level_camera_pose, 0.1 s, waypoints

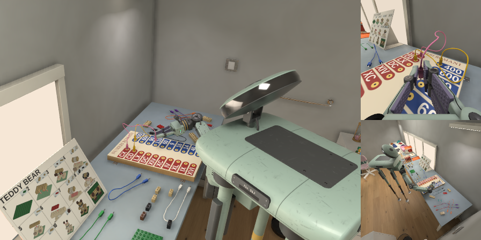R -60 873 1450, -89 26 -37, -38 1 93, 11. Base. Camera 1749, 3 47 88, 100 -7 0
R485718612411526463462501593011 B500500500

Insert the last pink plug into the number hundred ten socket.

R485720612411526463461500592000
